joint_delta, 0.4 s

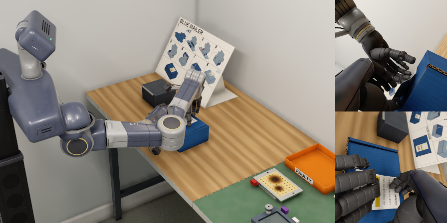R joints 20 88 -80 58 94 -72 -26, 607 -66 95, -7 -15 -99, 47 87 -16, 72, tips 15 3 125, 21 90 125, 4 90 125, -13 92 122, -27 90 109. L joints -27 32 -38 83 -68 -83 47, 545 -40 99, 70 47 -54, -67 17 -72, 19, tips 15 -30 124, 21 -63 125, 3 -64 125, -13 -64 121, -27 -66 109. Torso joints 519. Base. Camera -377 -1495 1221, 45 72 -53, 85 -53 0

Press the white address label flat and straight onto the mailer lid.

R494498494490500492497502t500501500i500500500m501506501r500500500l499503499 L515497468467405518577541t500524500i500476500m500482500r500481501l499480501 B500500500
